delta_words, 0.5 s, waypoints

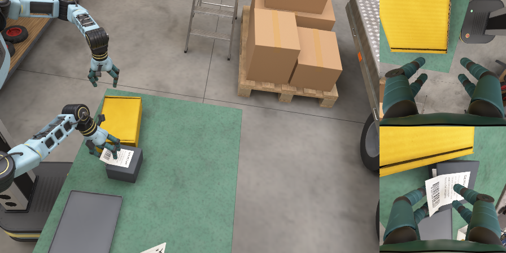R -243 1040 687, 40 91 -8, 90 -41 -17, 38, tips 19 -27 131, 19 27 131, -19 27 131, -19 -27 131. L -304 979 1008, 0 100 0, -100 0 -2, 64, tips 19 40 131, 19 -40 131, -19 -40 131, -19 40 131. Base. Camera 1135, 4 78 62, 100 -6 0

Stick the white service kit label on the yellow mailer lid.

R right 0 close 11t500507500i500495500m500495500r500505500 L right 15 down 2 near 7 tipnear 3 cw 12 tipright 3 close 26t500485501i500513500m500514500r500486500 B500500500
